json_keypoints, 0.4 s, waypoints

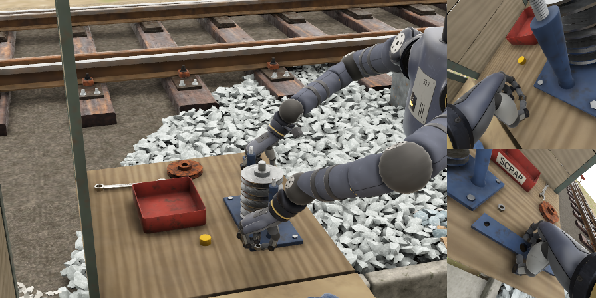R 486 -290 -4, 0 0 -100, 98 19 0, 20, tips 16 21 106, 17 70 107, 6 43 71, -10 40 64, -21 40 57. L 545 173 32, 0 0 -100, -93 38 0, 5, tips 19 -32 107, 19 -60 108, 6 -45 63, -10 -43 56, -22 -42 51. Base. Camera 715 1505 929, -6 -90 -42, -100 7 -1
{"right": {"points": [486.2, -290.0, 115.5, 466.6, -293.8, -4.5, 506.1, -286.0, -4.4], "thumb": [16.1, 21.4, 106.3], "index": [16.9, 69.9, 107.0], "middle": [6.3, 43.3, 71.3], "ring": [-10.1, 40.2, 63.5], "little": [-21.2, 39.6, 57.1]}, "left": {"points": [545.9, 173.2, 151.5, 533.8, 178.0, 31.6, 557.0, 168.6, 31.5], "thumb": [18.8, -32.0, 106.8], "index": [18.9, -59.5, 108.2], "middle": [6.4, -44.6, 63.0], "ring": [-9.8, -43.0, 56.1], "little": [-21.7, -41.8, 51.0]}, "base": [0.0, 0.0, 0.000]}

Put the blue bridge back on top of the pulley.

{"right": {"points": [485.4, -289.6, 143.7, 473.2, -292.0, 23.7, 498.2, -287.1, 23.7], "thumb": [18.0, 37.2, 101.4], "index": [20.0, 53.8, 100.9], "middle": [6.3, 43.4, 66.5], "ring": [-9.9, 40.1, 58.9], "little": [-20.8, 39.6, 54.3]}, "left": {"points": [545.9, 173.4, 151.6, 536.2, 177.3, 31.6, 554.7, 169.7, 31.5], "thumb": [19.1, -38.3, 104.3], "index": [20.2, -50.8, 103.7], "middle": [6.4, -44.7, 62.9], "ring": [-9.9, -43.3, 56.0], "little": [-21.4, -41.8, 51.0]}}
